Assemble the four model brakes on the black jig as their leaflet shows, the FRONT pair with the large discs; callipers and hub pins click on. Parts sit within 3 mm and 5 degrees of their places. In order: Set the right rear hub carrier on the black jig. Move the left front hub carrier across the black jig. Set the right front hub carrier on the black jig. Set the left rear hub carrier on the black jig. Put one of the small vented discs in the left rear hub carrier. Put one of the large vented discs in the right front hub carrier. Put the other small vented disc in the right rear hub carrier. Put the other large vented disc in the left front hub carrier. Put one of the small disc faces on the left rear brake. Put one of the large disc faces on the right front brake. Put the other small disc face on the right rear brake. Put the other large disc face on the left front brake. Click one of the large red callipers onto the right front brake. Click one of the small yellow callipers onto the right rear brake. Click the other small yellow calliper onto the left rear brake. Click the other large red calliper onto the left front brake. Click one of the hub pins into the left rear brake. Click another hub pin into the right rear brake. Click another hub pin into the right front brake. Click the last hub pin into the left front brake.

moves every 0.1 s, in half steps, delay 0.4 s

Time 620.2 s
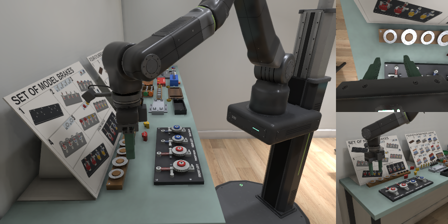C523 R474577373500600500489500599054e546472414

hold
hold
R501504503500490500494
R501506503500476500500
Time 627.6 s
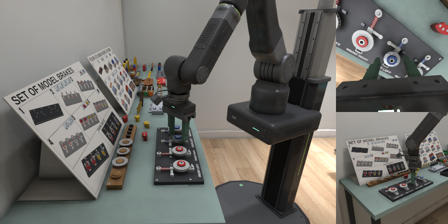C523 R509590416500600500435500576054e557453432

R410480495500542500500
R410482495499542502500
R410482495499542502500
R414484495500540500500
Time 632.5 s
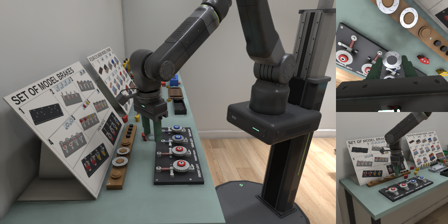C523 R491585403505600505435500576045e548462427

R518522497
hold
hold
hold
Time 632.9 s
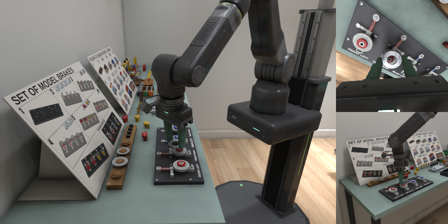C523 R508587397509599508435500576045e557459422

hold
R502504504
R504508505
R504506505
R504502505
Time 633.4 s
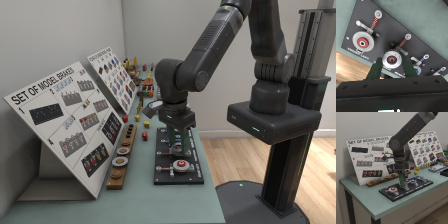C523 R509589397509599507435500576045e556460421

R506500506
R508500507
R505502503495500504500
R503502502492500509500
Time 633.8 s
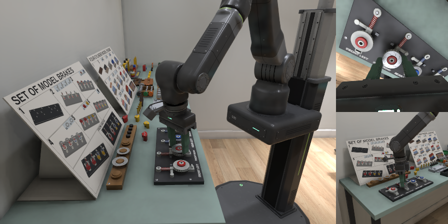C523 R510591398509599507435500576045e556460421

R500502500491500511500
R498500499491500511500
R498500499
hold
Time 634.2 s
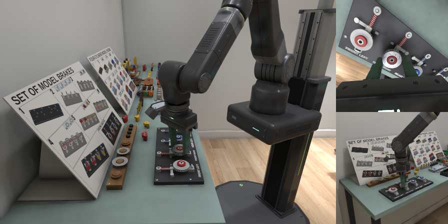C523 R510591398506600505435500576045e557460421

R500500500499500502500
hold
hold
R501498503500500500510
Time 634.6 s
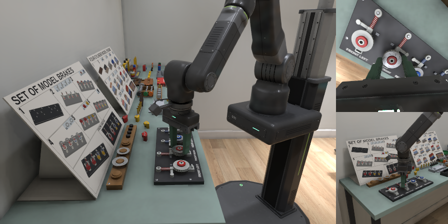C523 R510592398500600500435500576045e558458422

R501498503500500500509
hold
hold
hold
hold
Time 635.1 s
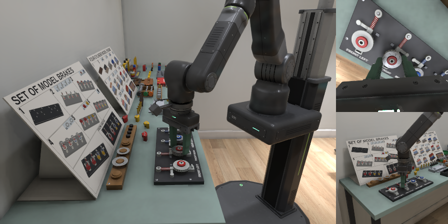C523 R510592398500600500435500576045e558458422

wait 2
R500478500
R493458500
R465456504
R433464506
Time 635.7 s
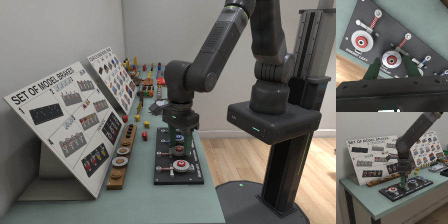C523 R510592398500600500435500576054e558458423

R417476506
R411484505
R408486505
R410486506
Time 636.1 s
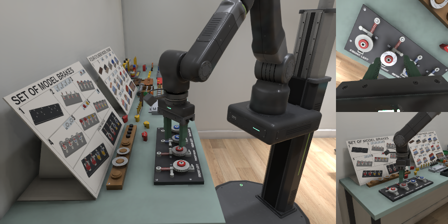C523 R504584398500600500435500576054e560456426

R410486506
R413490506
R434504505
R463518503
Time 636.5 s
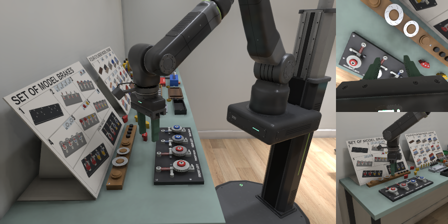C523 R484580398500600500435500576054e550461427

R485514502
hold
hold
hold
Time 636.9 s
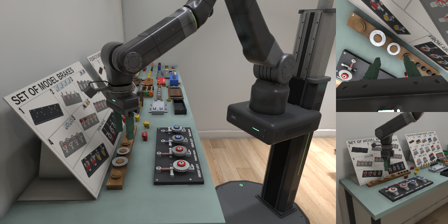C523 R467580399500600500435500576054e540469427

R501518498500492500494
R500536500500484500500
R500542500500488500500
R502538501500494500500
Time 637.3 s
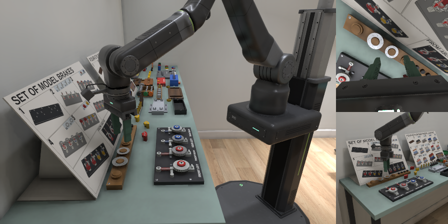C523 R466582399500600500435500576054e538471426

R502532501
R502526501
R502514501
hold
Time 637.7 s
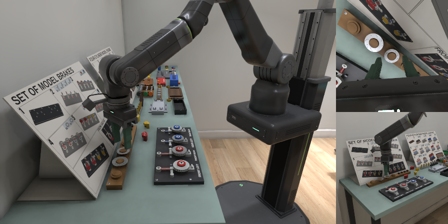C523 R466589399500600500429500570048e536474425

hold
R502498501500500500460
R502498501500500500460
R502498501500500500460
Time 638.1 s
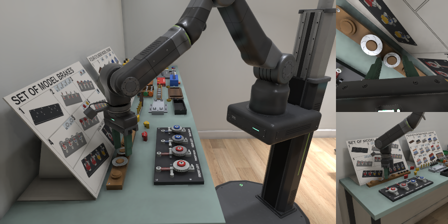C523 R466594399500600500428500570048e534477424

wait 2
R502498501500500500490
R502496501500500500490
R502478501500500500490
R508458507
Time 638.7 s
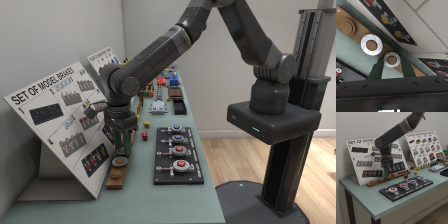C523 R466594399500600500428500570039e534477424

R529454525501502498500
R553464544504502498500
R566480556504504498500
R575492562505504496500
R577498563504504493500
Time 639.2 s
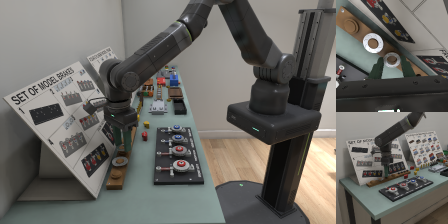C523 R466589400500600500428500570039e536474425

R575498562504504493500
R576500564506504494500
R577500563505504496500
R575500562505506496500
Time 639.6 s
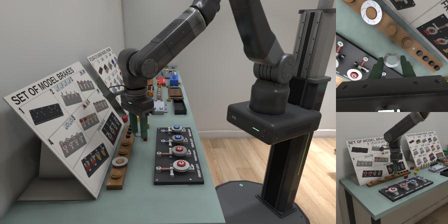C523 R480585411502600503430500571039e544464431

R572502560505504496500
R553516544503502495500
R532528524502502497500
R514522511
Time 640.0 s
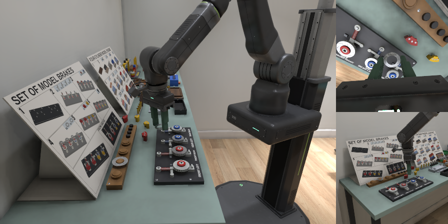C523 R496585425506600506432500574039e551456437

hold
hold
hold
R503504502
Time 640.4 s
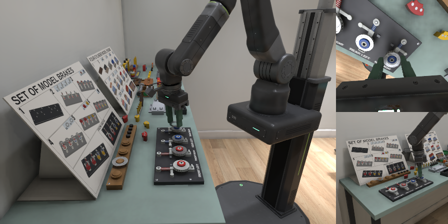C523 R508588435509599508434500575039e553453440

R505508503
R505506503
R507502504
R508500507
R506500506499500502500
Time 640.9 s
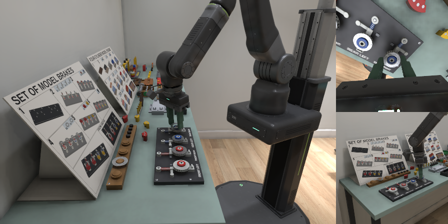C523 R509590435510599508434500575039e552454439

R505502503495500504500
R502502501492500509500
R500502500491500511500
R498502499491500511500
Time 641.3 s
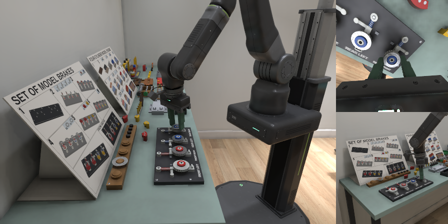C523 R510591436509599508434500575039e552454440

R498502499493500508500
hold
hold
R501498498500500500515
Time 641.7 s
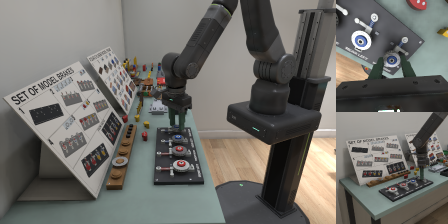C523 R509591436503600503434500575039e553453441

hold
R502500501
hold
hold
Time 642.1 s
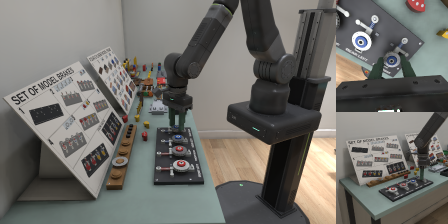C523 R509592436500600500434500575039e554452442

R502498501
hold
hold
R499472497
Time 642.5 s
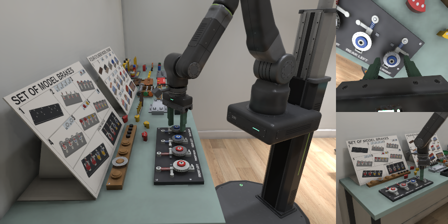C523 R509592436500600500434500575054e554452441

R493450489
R469454463
R443472435
R431484421
R430490418
R432490419
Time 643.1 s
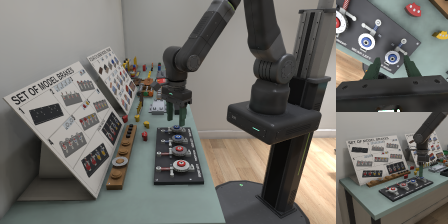C523 R507585433500600500434500576054e558450443

R432490419
R432490419
R431490421
R430488418
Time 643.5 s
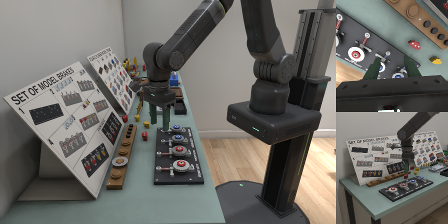C523 R492582416500600500434500575054e553454436

R434492423
R449506441
R467518462
R485514482
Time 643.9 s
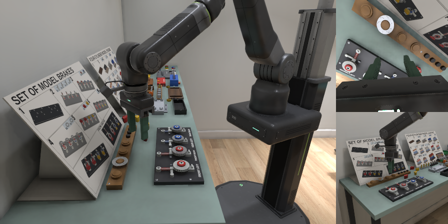C523 R476579397500600500434500575054e546464427

hold
R501498503
hold
hold
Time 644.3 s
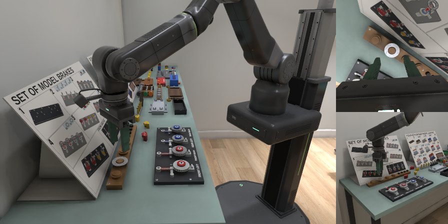C523 R466581385501600500434500575054e539475420

hold
R502518501
R500536500
R499542502
R501538503
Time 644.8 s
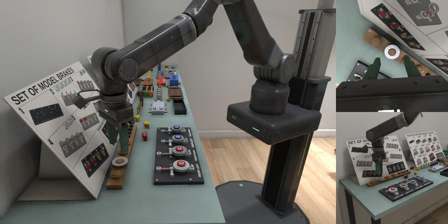C523 R466582385500600500434500575054e539476419

R503532502
R502524501
R502514501
hold
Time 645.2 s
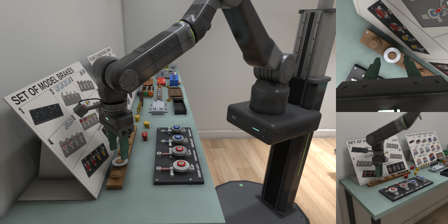C523 R466588385500600500434500575054e537479418

hold
hold
R500498500500500500460
R500498500500500500460
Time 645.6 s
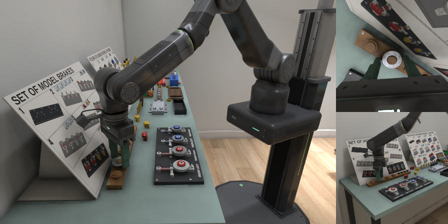C523 R466594385500600500434500575054e535482417

R502498501500500500460
hold
hold
R501498503
R501498503500500500460
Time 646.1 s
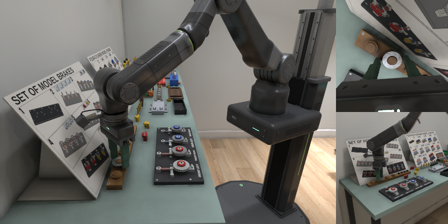C523 R466594385500600500434500575054e535482416

R502498501500500500490
R502486501500500500490
R503466502500500500490
R522456499
R554460493504500498500
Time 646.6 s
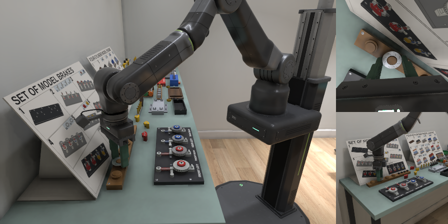C523 R466594385500600500434500575045e535482417

R578470486505500496500
R589486484504500493500
R594498484504500493500
R596500483506500494500
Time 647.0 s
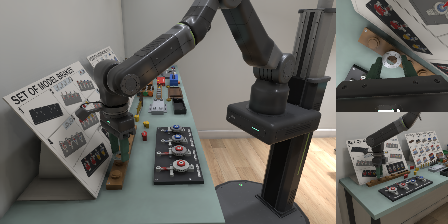C523 R468588385500600500434500575045e538478418

R598498484506500494500
R595500485504500493500
R579510489504500493500
R550524495503500495500
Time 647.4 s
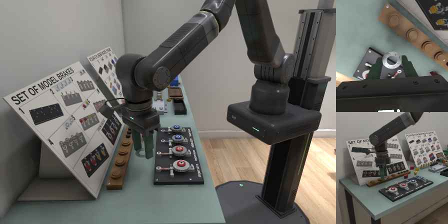C523 R486585382504600503434500575045e548469416

R525526501
R508514502
hold
hold
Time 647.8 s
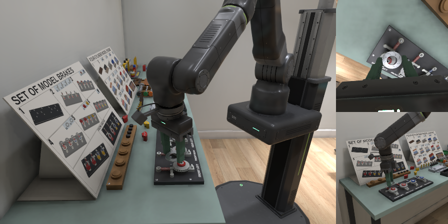C523 R507586378508599508434500575045e558465413

hold
hold
R503502502
R503506502
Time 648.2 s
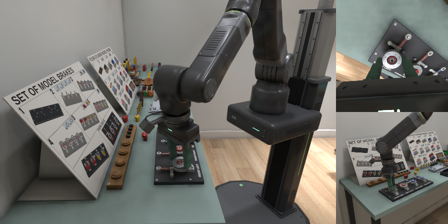C523 R510590378509599508434500575045e558466411

R504506505
R505502508
R508502507
R504500505499500502500
R504500505495500504500
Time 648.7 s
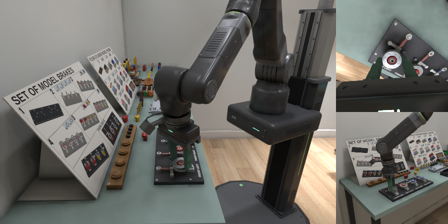C523 R510591378509599508434500575045e558466411

R502502504492500509500
R500502500491500511500
R498500499491500511500
R498500499493500508500
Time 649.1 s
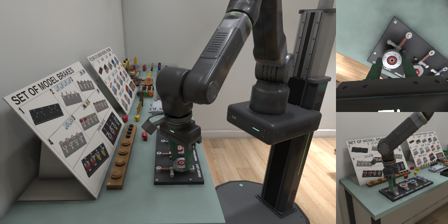C523 R511591379508599507434500575045e558466411

hold
hold
hold
R502498501500500500510
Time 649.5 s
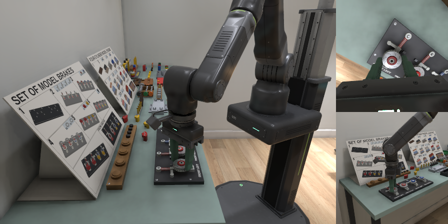C523 R510592379500600501434500576045e560463413

R502498501500500500509
hold
hold
hold
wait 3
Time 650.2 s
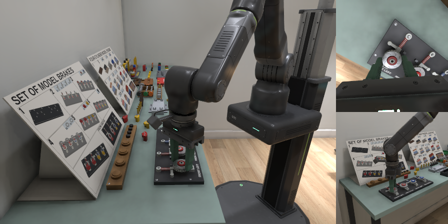C523 R510592378500600500434500575045e560463413

R500476504
R496456511500502500500
R481458540500512500500
R464472567500522500500
R455486583500526500500
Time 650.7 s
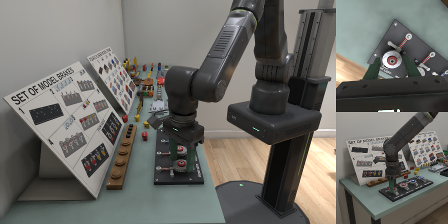C523 R510591378500600500434500575054e560463413

R453494586500526500500
R453496589500526500500
R453496589500526500500
R455496587502526501500
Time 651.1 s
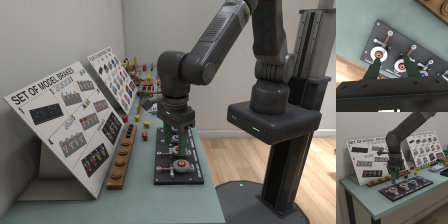C523 R504583388500600500443500583054e560458420

R453496586502528501500
R453496586500528500500
R456500581500524500500
R467512562502518501500
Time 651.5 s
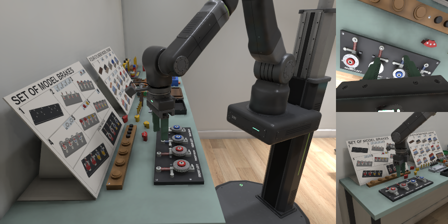C523 R494583408500600500461500592054e554457430

R482522538502512501500
R492516516
hold
hold
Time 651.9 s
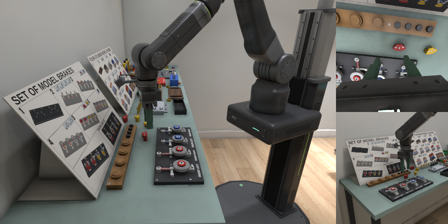C523 R483583426500600500480500598054e547458439

hold
hold
R502518501500502500494
R502538501
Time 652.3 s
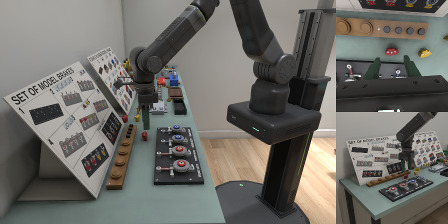C523 R481586429500600500484500599054e544460440

R500542500
R502536501
R502532501
R502526501
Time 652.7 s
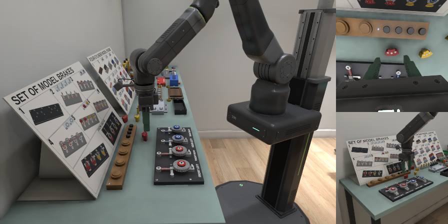C523 R481589429500600500485500599054e543460440

R502516501
R502504501
hold
hold
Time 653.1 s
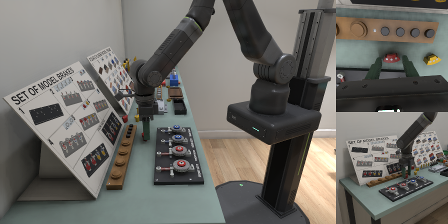C523 R481597429500600500484500599048e538465438

R502498501500500500460
R502498501500500500460
R500498500499500502460
hold
R502498501500500500461
hold
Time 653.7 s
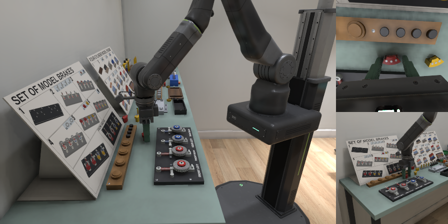C523 R481599429500600500484500599048e537466437

R503484499
R503458499
R516440489500502500500
R536434471500504500500
R558446451500506500500
